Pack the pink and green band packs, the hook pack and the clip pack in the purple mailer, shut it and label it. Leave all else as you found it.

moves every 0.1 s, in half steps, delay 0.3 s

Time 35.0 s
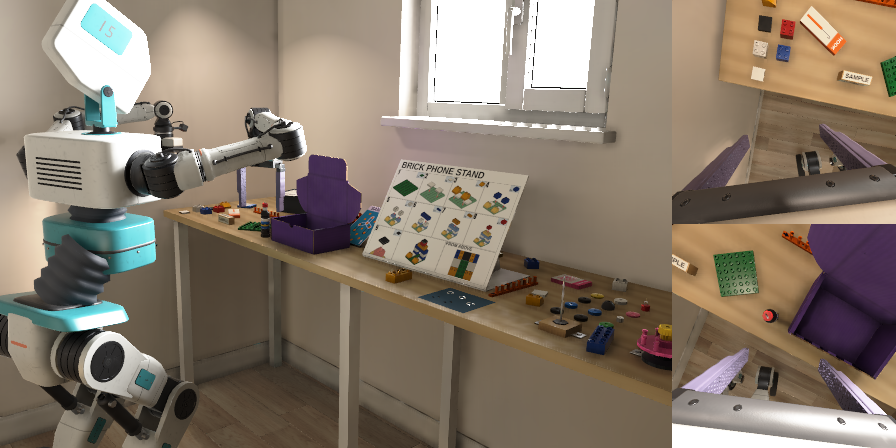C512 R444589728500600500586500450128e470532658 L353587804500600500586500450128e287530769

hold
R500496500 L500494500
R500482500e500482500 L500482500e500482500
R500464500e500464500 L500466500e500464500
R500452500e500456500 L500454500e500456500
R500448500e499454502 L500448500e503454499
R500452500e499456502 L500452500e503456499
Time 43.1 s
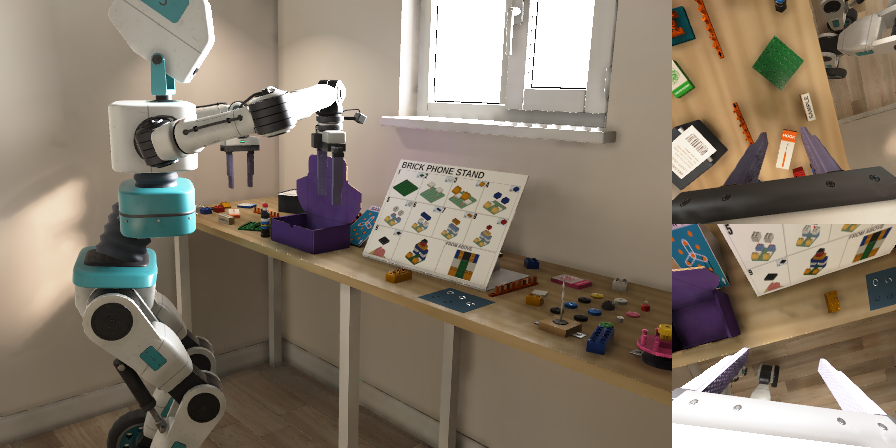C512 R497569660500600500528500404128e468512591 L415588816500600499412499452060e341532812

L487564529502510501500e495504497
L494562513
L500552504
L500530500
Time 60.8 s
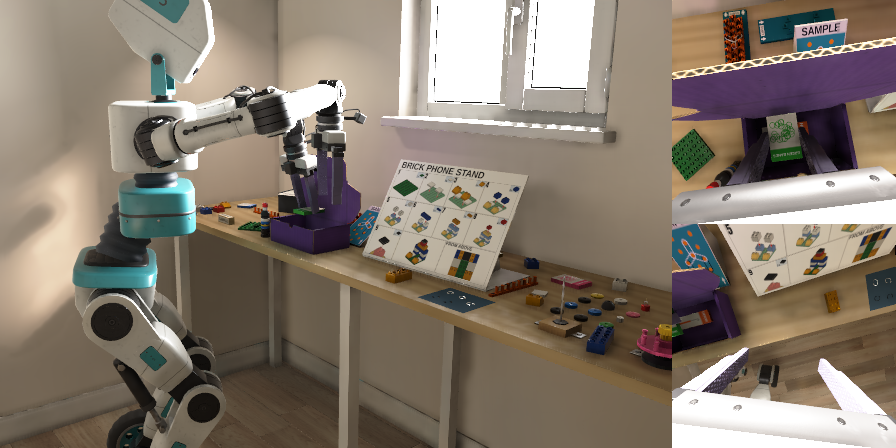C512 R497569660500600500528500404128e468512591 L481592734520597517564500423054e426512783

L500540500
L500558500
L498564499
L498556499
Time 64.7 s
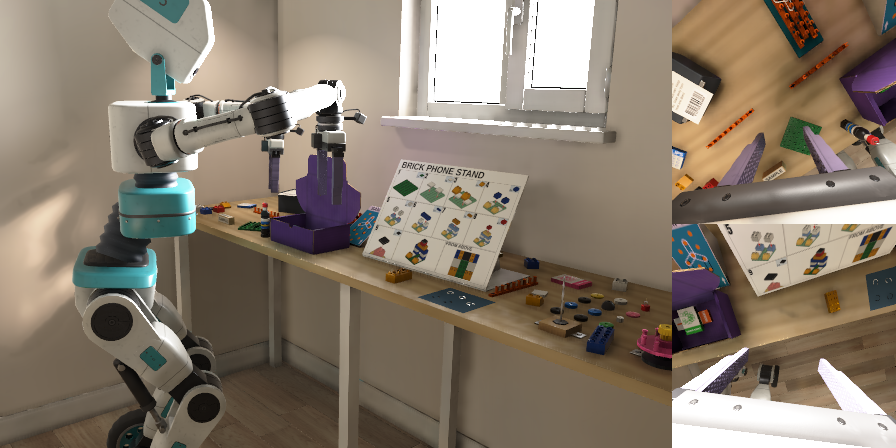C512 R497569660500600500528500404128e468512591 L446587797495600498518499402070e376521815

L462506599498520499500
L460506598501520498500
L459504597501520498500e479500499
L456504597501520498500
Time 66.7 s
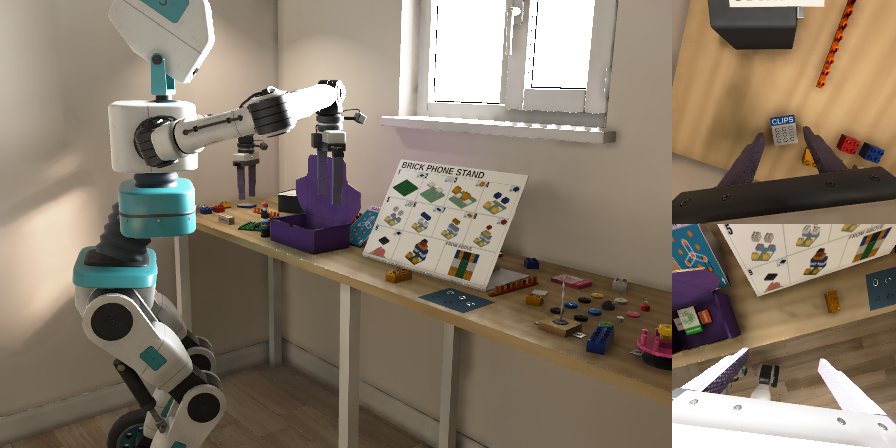C512 R497569660500600500528500404128e468512591 L413607873500600500464500407070e365531816

L500540500500500500500
L500536500
L499522502
hold
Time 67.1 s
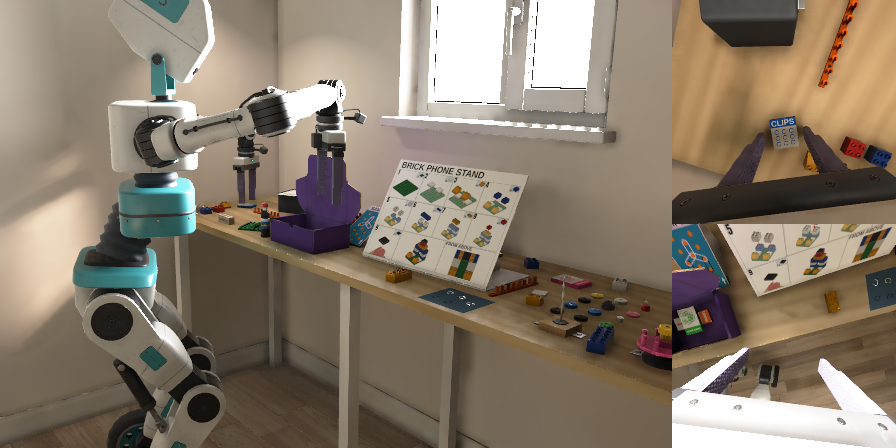C512 R497569660500600500528500404128e468512591 L413613873500600500463500407061e366531816

hold
hold
hold
hold
L500500500500500500497
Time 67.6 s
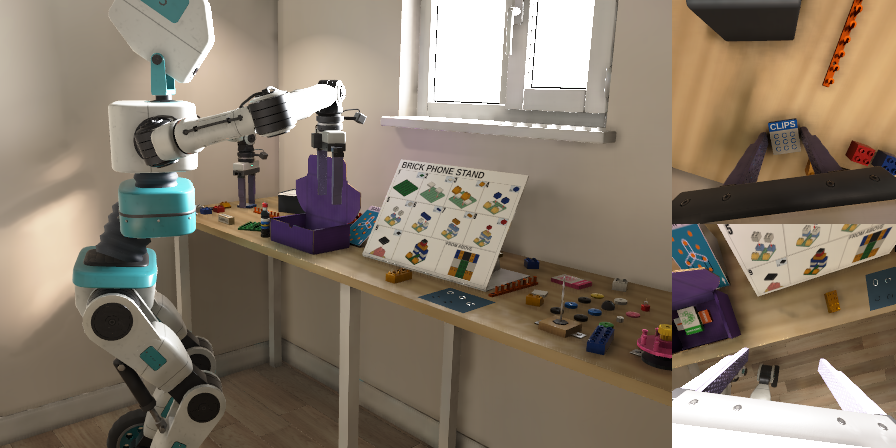C512 R497569660500600500528500404128e468512591 L413616873500600500464500407061e367532816

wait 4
L500500500500500500497
hold
L500500500500500500497
hold
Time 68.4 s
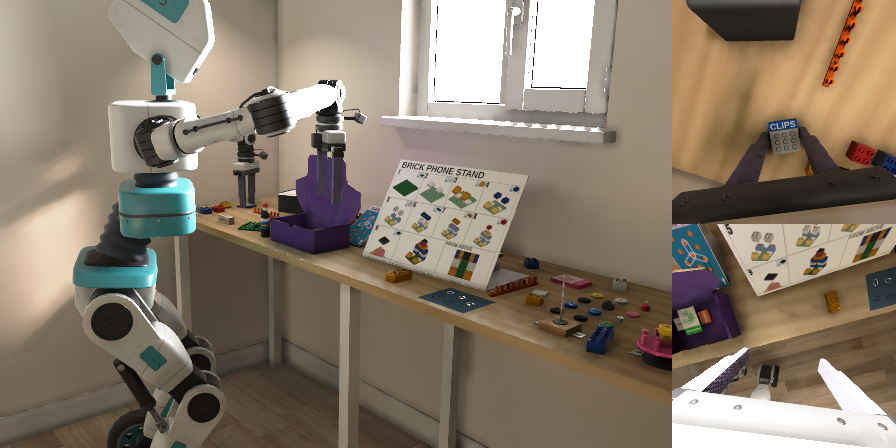C512 R497569660500600500528500404128e468512591 L413616873500600500464500407055e367532816

L500500500500500500497
hold
L500500500500500500497
hold
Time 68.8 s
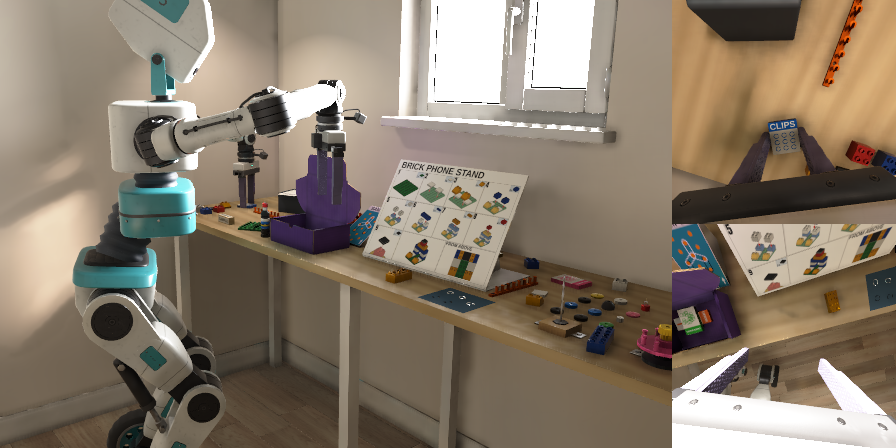C512 R497569660500600500528500404128e468512591 L413616873500600500464500407050e367532816

hold
L501486498500500500497
L501462498
L502438497
L504424490
L513428471499496502500
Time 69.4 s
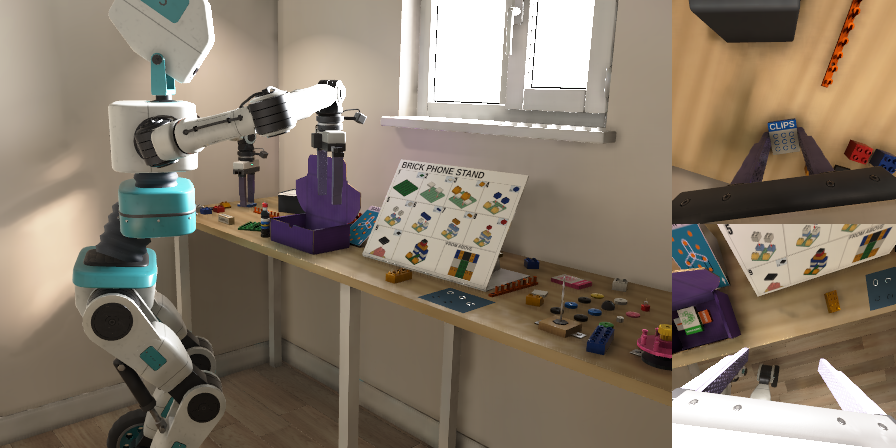C512 R497569660500600500528500404128e468512591 L413613873500600500464500407049e366532816

L523442444495488504500
L534458422494482506500
L540472409493480507500
L540482405493482507500
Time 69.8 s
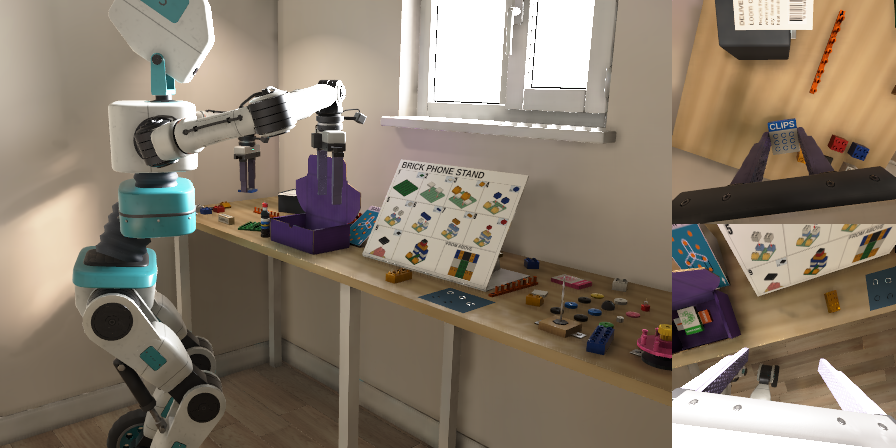C512 R497569660500600500528500404128e468512591 L416597866499600499468499405049e362528816

L541484403492482505500e506492499
L541486403494480506500e510490499
L541484403496480507500e517488499
L540486405497482505500e523490500
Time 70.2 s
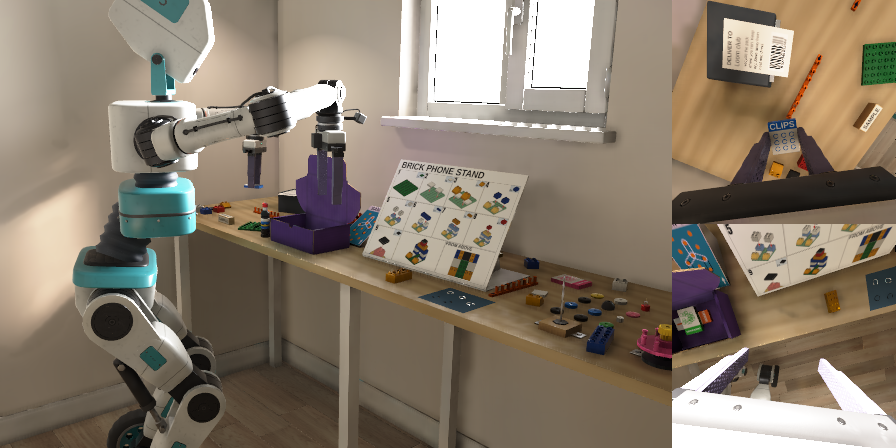C512 R497569660500600500528500404128e468512591 L425592846495600495481494402049e361527816

L538486404497482505500e526492500
L537484403500482504500e529490499
L534484403500482504500e530484497
L532482402501482503500
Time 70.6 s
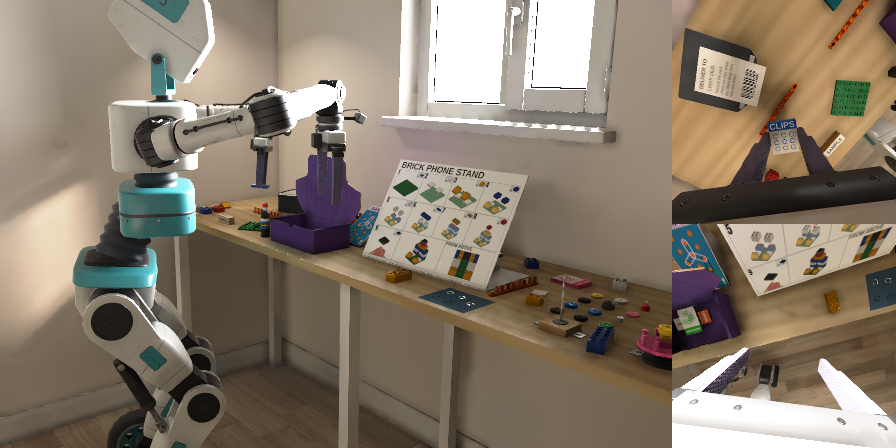C512 R497569660500600500528500404128e468512591 L434588825492599493496492400049e366525816

L530482403503482502500
L528482402503482502500
L526482401504482500500
L525482403504482498500
